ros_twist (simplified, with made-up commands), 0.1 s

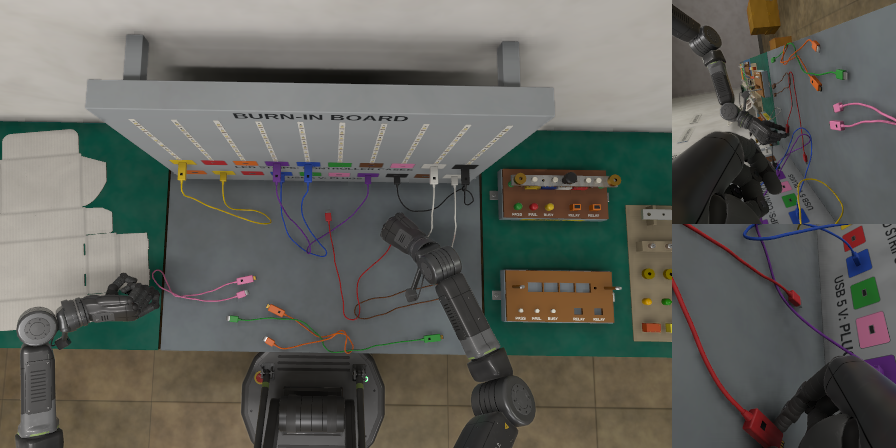R 553 -228 15, 34 -17 -93, 44 90 0, 5, tips 15 33 124, 16 61 126, 6 45 63, -10 43 56, -22 42 51. L 410 355 163, 73 -34 -59, 42 91 0, 16, tips 17 -25 106, 17 -69 108, 6 -43 74, -10 -40 66, -21 -39 60. Base. Camera 402 -62 1275, 13 -1 -99, 1 -100 1

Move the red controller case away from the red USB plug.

right_twist: {linear: {x: 0.000, y: 0.000, z: 0.000}, angular: {x: 0.00, y: 0.00, z: 0.00}}
right_gripper: {position: 0.000}
right_thumb: {thumb_x: -0.010, thumb_y: -0.040, thumb_z: 0.010}
right_index: {index_x: -0.010, index_y: 0.050, index_z: 0.010}
right_middle: {middle_x: 0.000, middle_y: 0.000, middle_z: 0.000}
right_ring: {ring_x: 0.000, ring_y: 0.000, ring_z: 0.000}
right_little: {little_x: 0.000, little_y: 0.000, little_z: 0.000}
left_twist: {linear: {x: 0.000, y: 0.000, z: 0.000}, angular: {x: 0.00, y: 0.00, z: 0.00}}
left_gripper: {position: 0.016}
left_thumb: {thumb_x: 0.000, thumb_y: 0.000, thumb_z: 0.000}
left_index: {index_x: 0.000, index_y: 0.000, index_z: 0.000}
left_middle: {middle_x: 0.000, middle_y: 0.000, middle_z: 0.000}
left_ring: {ring_x: 0.000, ring_y: 0.000, ring_z: 0.000}
left_little: {little_x: 0.000, little_y: 0.000, little_z: 0.000}
cmd_vel: {linear: {x: 0.000, y: 0.000}, angular: {z: 0.00}}
